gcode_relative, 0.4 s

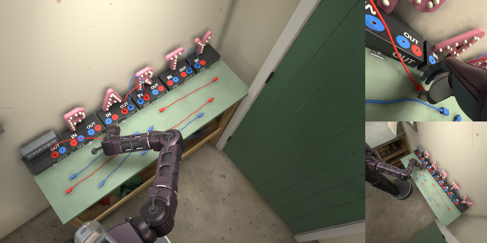R 520 -259 881, 0 -14 -99, 90 -43 7, 21, tips 13 23 104, 20 56 105, 5 56 105, -8 34 56, -18 33 50. Base. Camera -17 -51 2285, 26 -34 -90, -62 -78 11

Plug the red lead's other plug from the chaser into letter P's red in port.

G91 G1 X0.8 Y-0.4 Z-9.4 A0.0 B0.0 C0.0 S21.0
